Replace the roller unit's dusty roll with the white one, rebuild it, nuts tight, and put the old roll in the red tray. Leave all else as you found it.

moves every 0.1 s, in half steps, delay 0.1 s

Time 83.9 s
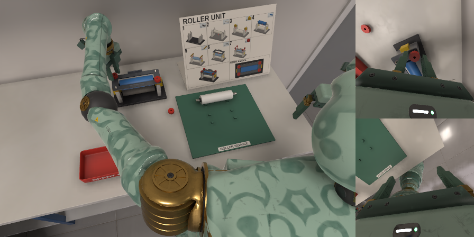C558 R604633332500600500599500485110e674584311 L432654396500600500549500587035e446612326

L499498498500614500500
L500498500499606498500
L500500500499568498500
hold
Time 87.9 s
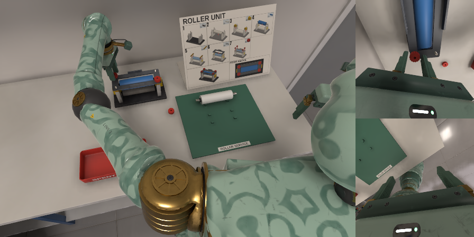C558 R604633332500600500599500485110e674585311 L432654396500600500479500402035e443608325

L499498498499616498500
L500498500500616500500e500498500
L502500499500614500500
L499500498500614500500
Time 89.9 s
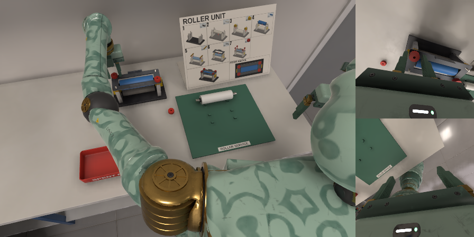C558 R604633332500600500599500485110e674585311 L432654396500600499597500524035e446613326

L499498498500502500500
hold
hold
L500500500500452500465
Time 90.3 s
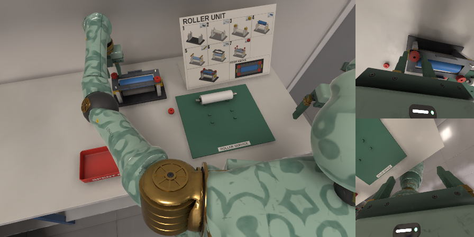C558 R604633332500600500599500485110e674585311 L432654396500600499598500521035e446613326

L500500500500404500500
L502498499501388502500
L502498499501386502500
L502498499500386500500
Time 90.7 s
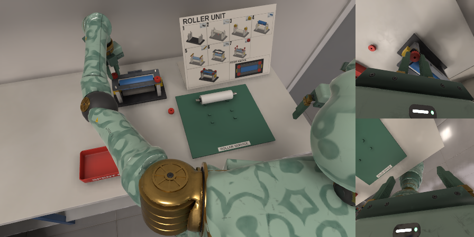C558 R604633332500600500599500485110e674585311 L432654396500600500564501577024e446613326

L502498499500386500500
L502498499501386502500
L501498497500386500500
L501498497500386500500
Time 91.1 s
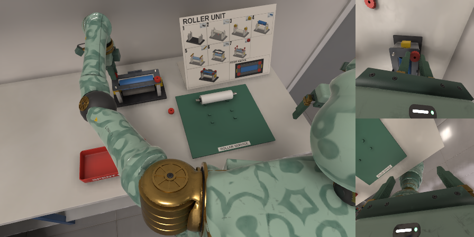C558 R604633332500600500599500485110e674585311 L432654396500600500484500599024e445612326

L502498499501386502500e492488497
L502498499501386502500
L501498497500384500500
L501498497500386500500
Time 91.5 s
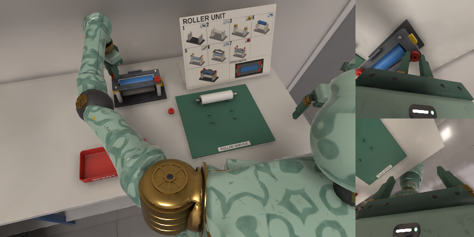C558 R604633332500600500599500485110e674585311 L432654396500600500414500551024e444610326

L501498497500386500500
L501498497501386502500
L501498497501386502500
L501498497500386500500
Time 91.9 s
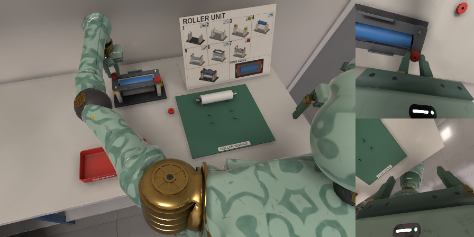C558 R604633332500600500599500485110e674585311 L432654396500600500405500469024e443609325

L501498497500386500500
L501498497500386500500
L502498499500388500500
L502498499500386500500
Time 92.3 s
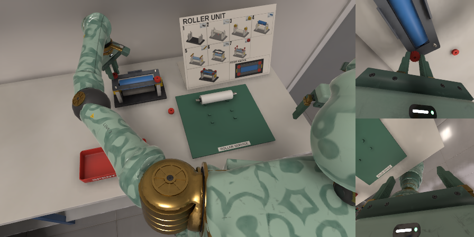C558 R604633332500600500599500485110e674585311 L432654396500600500462500408024e443608325

L501498497501386502500
L501496497501386502500
L502494499500394500500
L502496499500432500500
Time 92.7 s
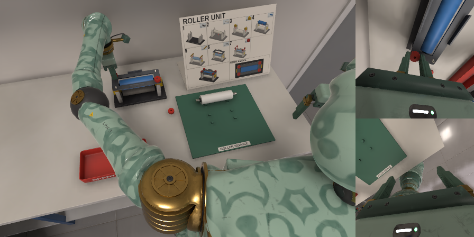C558 R604633332500600500599500485110e674585311 L432654396499600500545500411024e442607325

hold
hold
hold
hold
L499480498
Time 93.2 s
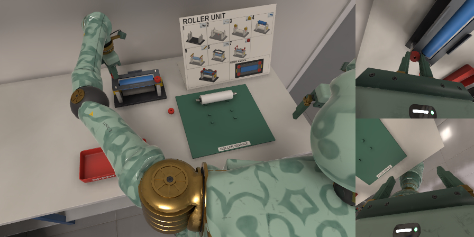C558 R604633332500600500599500485110e674585311 L432653396499600500561500421024e442606325

L498466494
L488472481500514500500
L477490468500534500500
L475502469499564498500
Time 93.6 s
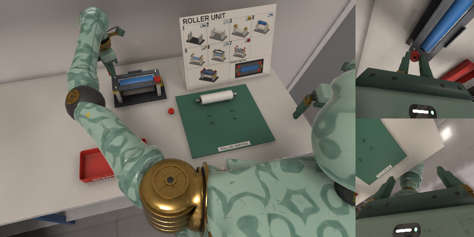C558 R604633332500600500599500485110e674585311 L431648393499600500555501416024e440604323

L479508472499590498500
L478516470499600498500
L473520463500604500500
L468524456500606500500
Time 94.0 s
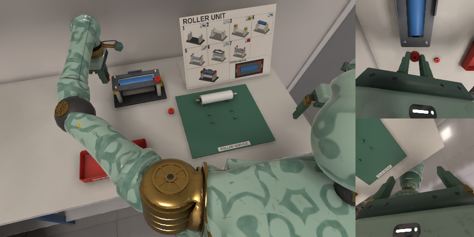C558 R604633332500600500599500485110e674585311 L426651387500600500491500400024e435607317

L466526455499606498500
L466526455499606498500
L468526456499604498500
L468526455500606500500
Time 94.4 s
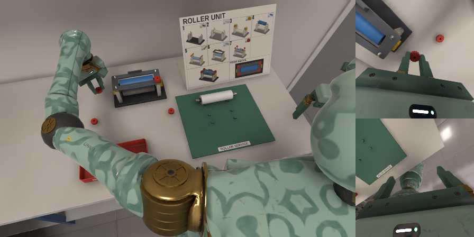C558 R604633332500600500599500485110e674585311 L418657377500600501422500437024e429610307

L466526455500606500500
L466526455500606500500
L468526456499606498500
L468526455500606500500
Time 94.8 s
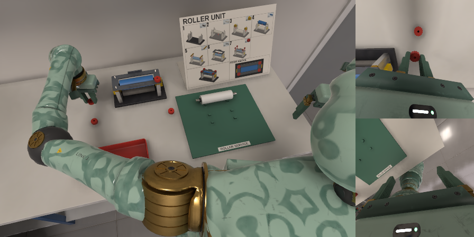C558 R604633332500600500599500485110e674585311 L411663368500600500401500511024e424611298

L468524456500606500500
L473520463500604500500
L479518472500596500500
L483516477500586500500
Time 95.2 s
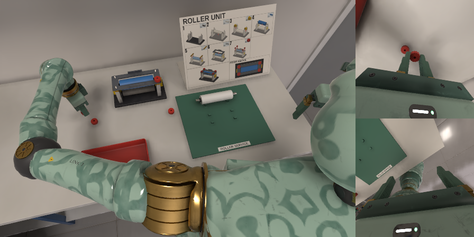C558 R604633331500600500599500485110e674585311 L405668360500600500438500578024e421609290

L484516480500572500500
L483528477500544500500
L482540475
L488538481
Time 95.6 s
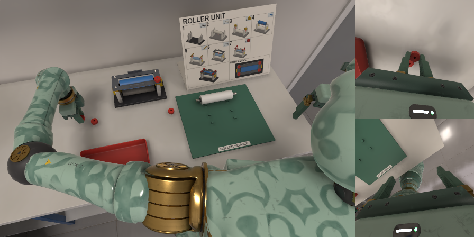C558 R604633332500600500599500485110e674585311 L401674355500600500476500597024e420608287

L495528493
L499516498
hold
hold
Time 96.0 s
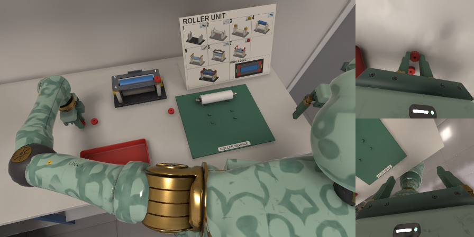C558 R604633332500600500599500485110e674585311 L400679353500600500476500597024e420609286

hold
L502500499500502500511
hold
hold
L500498500
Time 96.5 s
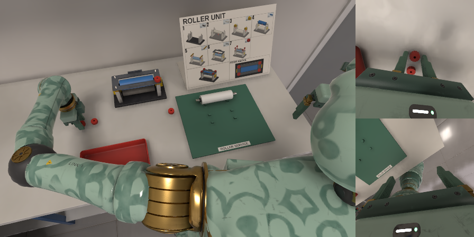C558 R604633332500600500599500485110e674585311 L400679353500600500477500597035e420609286

L500490500
L500476500
L510462505
L529452515500502500500
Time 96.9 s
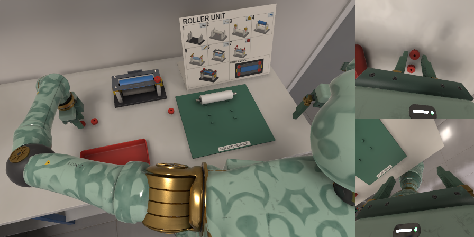C558 R604633332500600500599500485110e674585311 L400676354500600500477500597035e420608285

L542454520499524498500
L547466523499560498500
L558474529501586497500
L577470539502596499500
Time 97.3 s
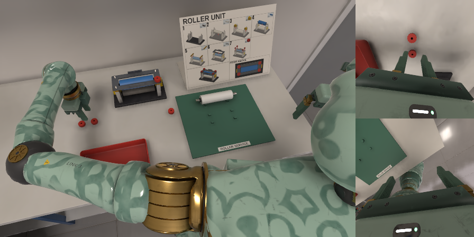C558 R604633332500600500599500485110e674585311 L409667358500600500507500600035e420607286

L593462546500598500500
L596462549500600500500
L596462549499600498500
L595462547499598498500
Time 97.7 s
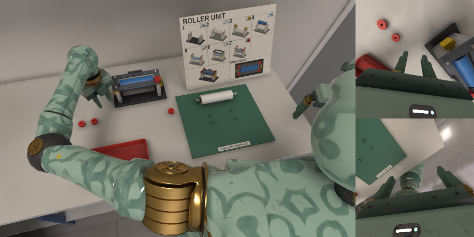C558 R604633332500600500599500485110e674585311 L429660368500600500573500568035e424613295

L594464545499596498500
L594464545501598497500
L593464546502598499500
L593462546502598499500e547490568
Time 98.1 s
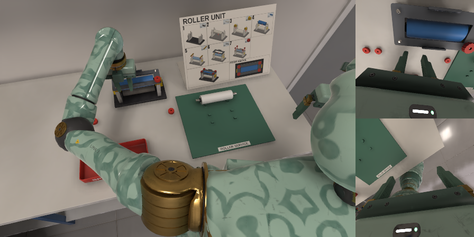C558 R604633332500600500599500485110e674585311 L449652378500600500600500501035e432617309

L590464545500596500500e545474562
L577470539500590500500e542474553
L561478530499582498500e537484541
L542486520501572497500
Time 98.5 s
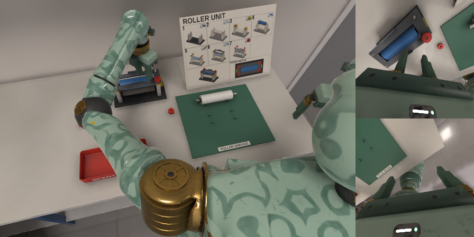C558 R604633332500600500599500485110e674584311 L467645388499600500576500435035e442614323

L534494517502552499500
L539506517
L534514515500504500500
L518520508
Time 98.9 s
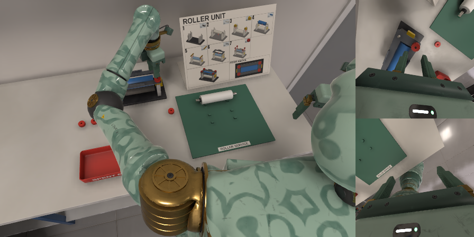C558 R604633332500600500599500485110e674584311 L475645392499600500553500415035e449614328

L504518500
L499508498
hold
hold
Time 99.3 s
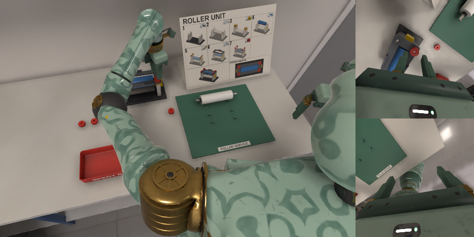C558 R604633332500600500599500485110e674584311 L477648392500600500553500415035e451616329

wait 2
L500510500502500499503
L500522500
L500528500
L500528500
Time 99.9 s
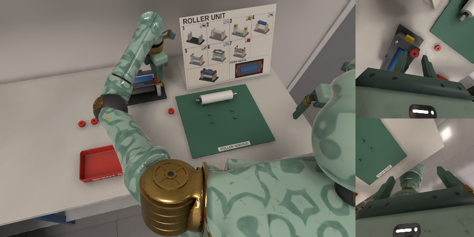C558 R604633332500600500599500485110e674585311 L477650392500600500553500416038e452618328

L500522500
L499514498
L499506498
hold
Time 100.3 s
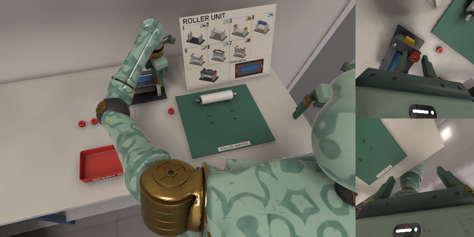C558 R604633332500600500599500485110e674584311 L477655393500600500554500416038e452622328

hold
L502500499500454500462
L500500500500406500500
L497498499500388500500
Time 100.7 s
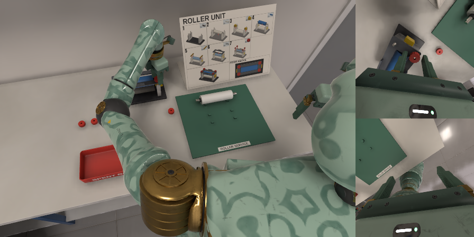C558 R604633332500600500599500485110e674584311 L477656393500600500564500423033e452621328

L499498498500388500500
L499498498500388500500
L499498498500386500500
L499498498500388500500
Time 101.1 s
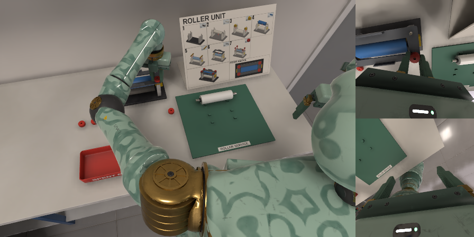C558 R604633332500600500599500485110e674584311 L477656393500600500600500497024e449617327

L499498498500390500500
L499498498500388500500
L499498498500388500500
L499498498501390502500
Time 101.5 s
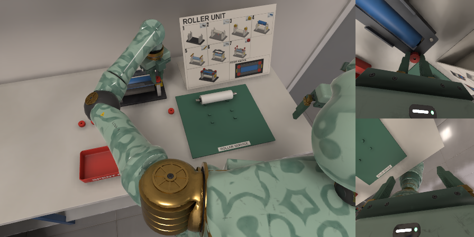C558 R604633332500600500599500485110e674585311 L477655393500600501568500573024e447613327

L499498498499390503500
L499498498498390501500
L499498498500390500500
L500498500500388500500
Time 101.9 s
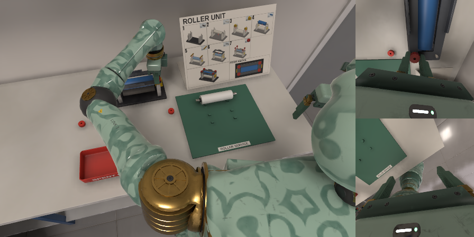C558 R604633332500600500599500485110e674584311 L477655392500600500491499600024e446609327

L500498500500388500500
L500498500500388500500
L500498500498388501500
L498498501498388501500
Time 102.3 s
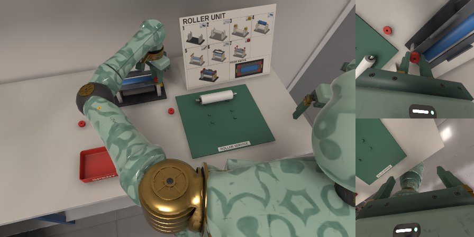C558 R604633331500600500599500485110e674584311 L477655392500600500420500560024e445605327

L498498501501390502500
L498498501501388502500
L498498501501388502500
L498498501501388502500
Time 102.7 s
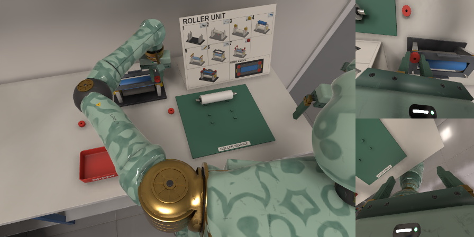C558 R604633331500600500599500485110e674584311 L477655392500600500402500480024e445602328

L498498501501388502500
L497498499499388503500
L496498500499388503500
L496498500499388503500
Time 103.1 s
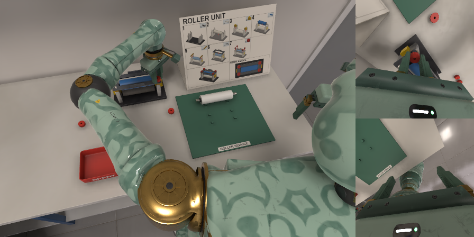C558 R604633332500600500599500485110e674584311 L477655392501600500450501413024e445598328

L496498500499396503500
L496498500500436500500
L496498500500478500500
hold
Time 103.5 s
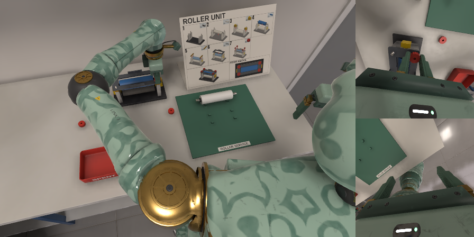C558 R604633332500600500599500485110e674584311 L477655393501600500518500402024e445596328

hold
L499500498500500500500
hold
hold
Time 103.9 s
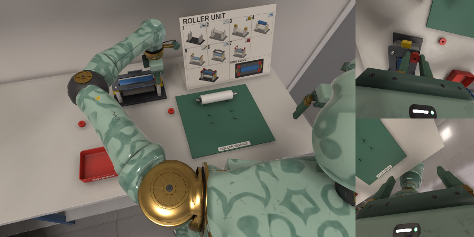C558 R604633332500600500599500485110e674584311 L477655393501600501520501402024e445595328

hold
L497498499498548501511
L497498499498596501500
L497498499500612500500
L499500498500612500500
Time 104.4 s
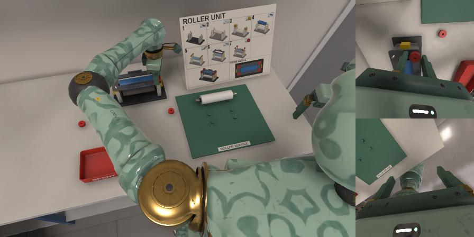C558 R604633332500600500599500485110e674584311 L477655393500600500485500401035e445597328

L502498499500612500500
L502498499500614500500
L500500500500614500500
L499500498500612500500
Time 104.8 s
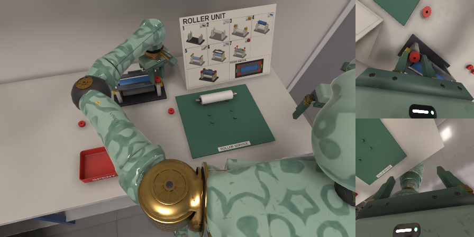C558 R604633332500600500599500485110e674584311 L477655392500600500416500446035e445601328

L501500497500612500500
L502498499500612500500
L502498499500612500500
L499500498500614500500
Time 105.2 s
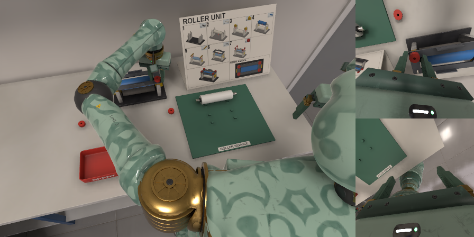C558 R604633332500600500599500485110e674584311 L477655392500600500404500527035e445604327

L500500500500612500500
L500500500500612500500
L499500498500612500500
L499498498500612500500
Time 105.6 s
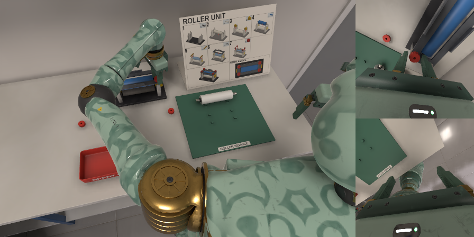C558 R604633332500600500599500485110e674584311 L477655393500600500458500591035e446608327

L502498499500612500500
L502500499500612500500
L500500500500614500500
L500500500500612500500
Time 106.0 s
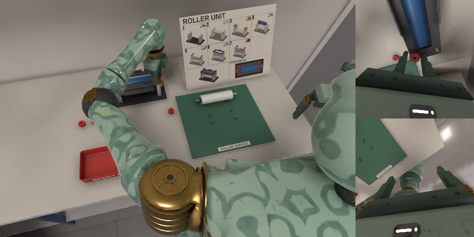C558 R604633332500600500599500485110e674584311 L477655392500600500540500592035e447611327

L499500498500610500500
L501500497502612499500
L502498499501614497500
L500498500500604500500
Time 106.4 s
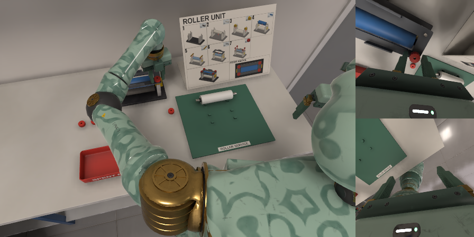C558 R604633332500600500599500485110e674584311 L477655392500600501595500531035e448615327

L500498500500566500500
L499500498500522500500
hold
hold
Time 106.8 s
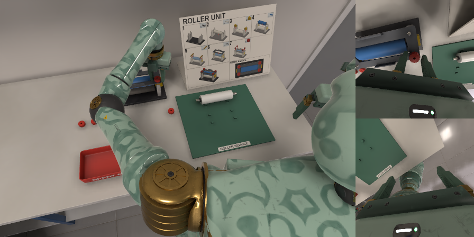C558 R604633332500600500599500485110e674584311 L477655393500600500598500481035e449617327

L500498500500452500465
L500498500500406500500
L501498497500390500500
L501498497501388502500
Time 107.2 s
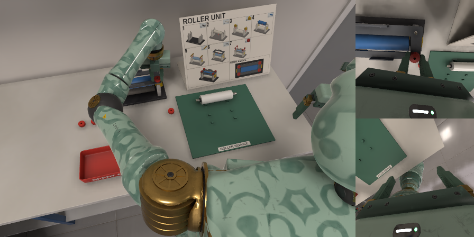C558 R604633332500600500599500485110e674584311 L477655393500600500599500515024e449615327

L501498497501386502500
L501498497500386500500
L501498497498386501500
L501498497498388501500
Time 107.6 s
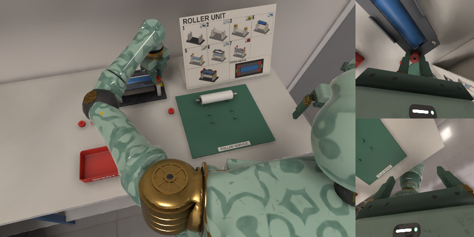C558 R604633332500600500599500485110e674584311 L477655393500600501554499584024e447611327

L501498497500390500500
L502498499500388500500
L500498500498386501500
L500498500498386501500
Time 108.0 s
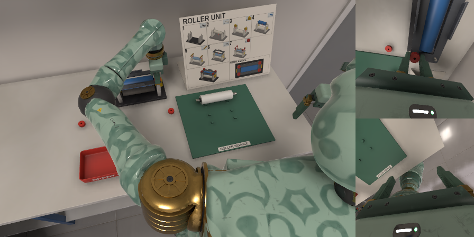C558 R604633332500600500599500485110e674584311 L477655392500600501472499596024e446607327

L500498500500388500500
L500498500500388500500
L500498500500388500500
L500498500500386500500
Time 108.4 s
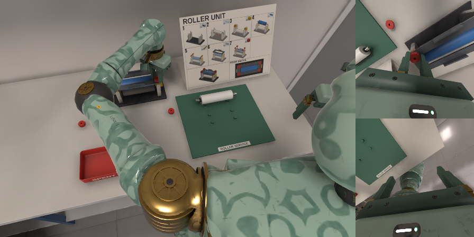C558 R604633331500600500599500485110e674584311 L477655392500600500410500543024e445604327

L500498500500386500500
L500498500500386500500
L498498501498388501500
L498498501498388501500
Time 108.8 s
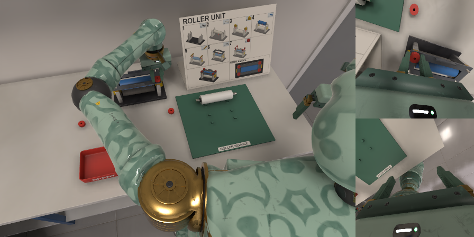C558 R604633331500600500599500485110e674584311 L477655392500600500409500459024e445600327

L498498501501386502500
L498498501501388502500
L497498499501388502500
L497498499499396503500
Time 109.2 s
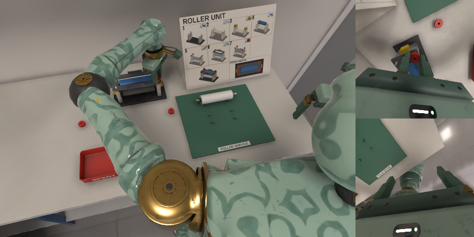C558 R604633332500600500599500485110e674584311 L477655392501600500470500405024e445597328

L497498499499434503500
hold
hold
hold
